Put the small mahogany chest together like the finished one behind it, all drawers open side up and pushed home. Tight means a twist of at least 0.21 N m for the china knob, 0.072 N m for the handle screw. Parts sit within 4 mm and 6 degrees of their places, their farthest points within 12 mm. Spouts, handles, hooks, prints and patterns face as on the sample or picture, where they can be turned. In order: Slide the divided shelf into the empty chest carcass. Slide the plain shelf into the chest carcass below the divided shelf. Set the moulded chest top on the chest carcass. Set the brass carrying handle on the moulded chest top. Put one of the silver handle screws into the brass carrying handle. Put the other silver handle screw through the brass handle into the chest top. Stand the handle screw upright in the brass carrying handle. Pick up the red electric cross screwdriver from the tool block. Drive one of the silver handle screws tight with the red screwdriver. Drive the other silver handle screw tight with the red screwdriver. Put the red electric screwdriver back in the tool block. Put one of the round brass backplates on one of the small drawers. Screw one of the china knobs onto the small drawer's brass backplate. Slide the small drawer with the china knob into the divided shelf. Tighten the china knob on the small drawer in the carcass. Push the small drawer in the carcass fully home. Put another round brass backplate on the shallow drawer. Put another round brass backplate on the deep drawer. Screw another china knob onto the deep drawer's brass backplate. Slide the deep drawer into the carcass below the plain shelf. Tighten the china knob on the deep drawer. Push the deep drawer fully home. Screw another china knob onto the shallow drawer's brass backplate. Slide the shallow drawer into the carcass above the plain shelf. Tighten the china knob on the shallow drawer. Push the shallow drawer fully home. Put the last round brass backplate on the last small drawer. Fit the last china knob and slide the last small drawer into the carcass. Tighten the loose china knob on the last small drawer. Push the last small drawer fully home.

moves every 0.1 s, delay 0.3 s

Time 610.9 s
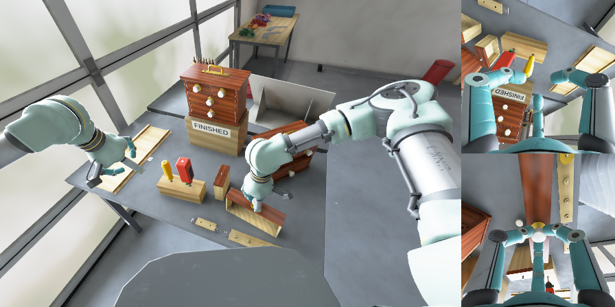C547 R521648328501600500404501471017t500484645i516508645m486508645e581553324 L424614340512595529415525454043t500530632i526486632m475485632e368572275 E496547

R502501498501567500500
R502501498501567500500
R502501498501567500500
R501501498501566500500e501504500
R501501498501566501500
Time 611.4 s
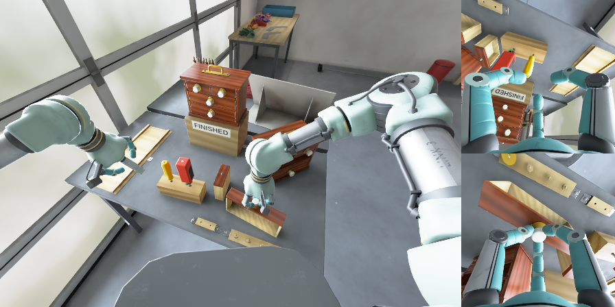C547 R521648328501600500421501561017t500484645i515508645m486508645e579550325 L424614340512595529415525454043t500530632i526486632m475485632e368572275 E496547

R501501498501566501500
R501501498501566500500
R501501498501566500500
R501501498501567500500
R501501499501563500500
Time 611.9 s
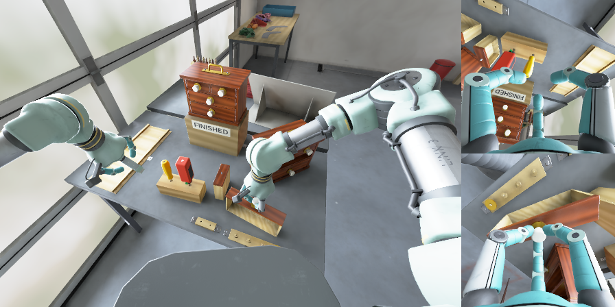C547 R521648328501600500503500600017t500484645i515508645m486508645e578548325 L424613340512595529415525454043t500530632i526486632m475485632e367572275 E496547

R501501499501546500500
R501500499
R501500499500509500500
hold
hold
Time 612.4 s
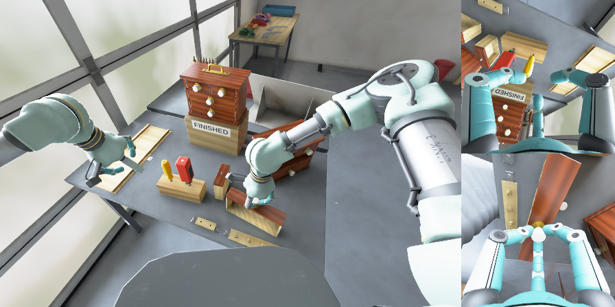C547 R521648328501600501572499569017t500484645i515508645m486508645e576546325 L424613340512595529415525454043t500530632i526486632m475485632e368572275 E496547

hold
Rt500514493i480489488m519489488
Rt500501500i499500500m501500500
Rt500499500i501501500m499501500
Rt500497500i502501500m498501500
Rt500497500i502501500m498501500
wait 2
